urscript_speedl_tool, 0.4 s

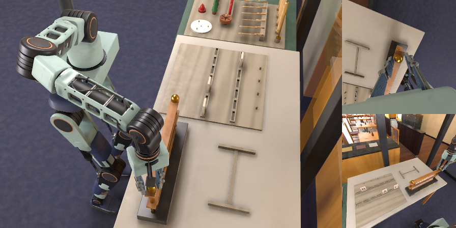R -60 937 499, 0 100 0, -92 0 -38, 38. Base. Camera 1145, 0 77 63, 100 0 0

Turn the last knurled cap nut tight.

speedl(in_tool([0.000, 0.000, 0.000, 0.00, 0.00, -0.01]), a=5)
rq_move(255)
set_base([0.000, 0.000, 0.000])
